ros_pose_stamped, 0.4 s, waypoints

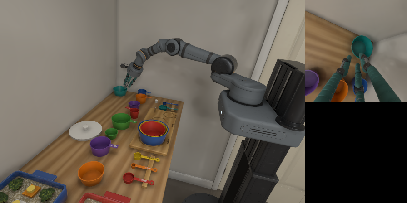R 767 -359 100, 44 -23 -87, 77 -40 50, 32. Base. Camera 315 812 608, 18 -88 -45, -97 -24 9
pose: {position: {x: 0.7665, y: -0.3588, z: 0.1003}, orientation: {x: 0.826, y: 0.502, z: 0.135, w: 0.220}}
gripper: {position: 0.0323}
base: {forward: 0.0000, left: 0.0000, turn_left: 0.000}

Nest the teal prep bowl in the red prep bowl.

pose: {position: {x: 0.7813, y: -0.3706, z: 0.0540}, orientation: {x: 0.825, y: 0.496, z: 0.142, w: 0.231}}
base: {forward: -0.0001, left: 0.0000, turn_left: 0.000}
